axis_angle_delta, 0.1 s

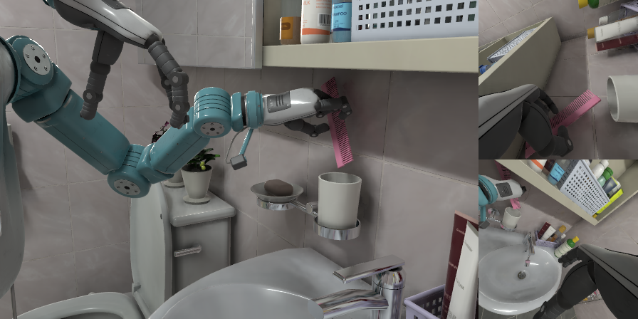R 405 64 331, 0 0 -100, 100 0 0, 96, tips 15 -12 123, 21 106 124, 4 106 125. L 616 392 286, 70 64 -32, -68 45 -58, 18, tips 17 -24 107, 17 -68 108, 6 -45 63. Camera 656 -357 389, -28 93 -23, 96 29 1

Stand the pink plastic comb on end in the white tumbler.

left position: 0.0 0.0 0.0; rotation: -0.61 0.12 -0.78 0.1; gripper: 0.3; thumb: 0.0 -0.4 -0.2; index: 0.1 0.5 -0.2; middle: 0.0 0.0 0.0
